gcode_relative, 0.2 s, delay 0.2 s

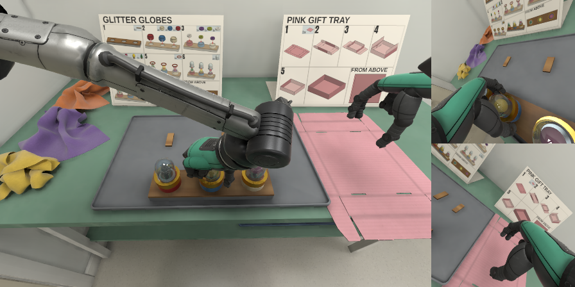R 452 -311 172, 0 0 -100, 100 5 0, 69, tips 15 5 124, 24 89 125, 6 89 126, -10 40 66, -22 40 59. L 408 8 69, 1 -1 -100, -58 -81 0, 69, tips 15 -5 124, 24 -89 125, 6 -89 126, -10 -40 66, -22 -39 60. Base. Head 0 35. Camera 179 -1 417, 68 0 -74, 0 -100 0

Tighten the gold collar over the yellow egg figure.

T1 G91 G1 X0.0 Y0.0 Z0.0 A0.0 B0.0 C0.0 S69.2
T2 G91 G1 X0.4 Y-0.3 Z-0.5 A0.2 B-0.2 C1.3 S69.4
